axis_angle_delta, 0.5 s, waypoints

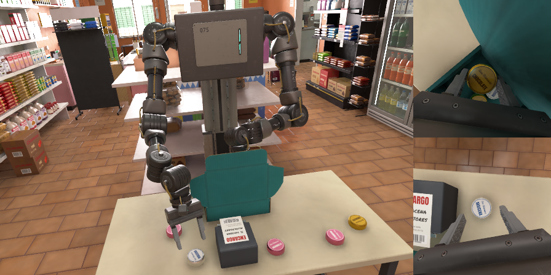R 633 -182 79, 33 13 -94, 36 -93 0, 72. L 415 64 106, 26 23 -94, 65 -76 0, 58. Base. Camera 1276 -119 736, -91 2 -42, 6 99 -8

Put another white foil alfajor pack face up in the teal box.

right position: 0.9 0.8 -1.9; rotation: -0.15 0.20 0.97 2.1; gripper: 7.1
left position: 0.0 0.0 0.0; gripper: 5.5
base: 0.0 0.0 0.1
